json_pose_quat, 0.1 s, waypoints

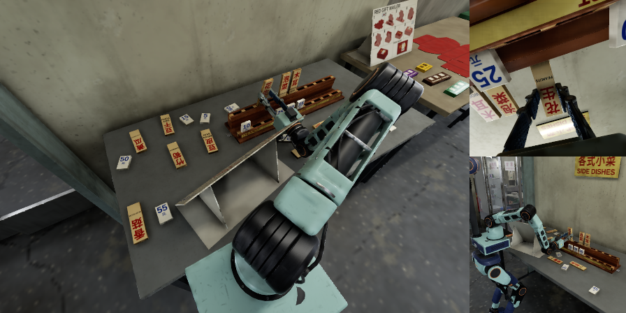R 549 -361 944, 98 2 19, -3 100 5, 41. Base. Camera -15 100 1460, 53 -29 -80, -48 -88 0
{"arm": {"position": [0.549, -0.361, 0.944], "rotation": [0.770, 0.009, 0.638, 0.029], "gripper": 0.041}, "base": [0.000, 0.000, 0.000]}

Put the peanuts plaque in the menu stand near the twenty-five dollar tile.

{"arm": {"position": [0.558, -0.358, 0.934], "rotation": [0.722, -0.005, 0.692, 0.009], "gripper": 0.030}, "base": [0.000, 0.000, 0.001]}
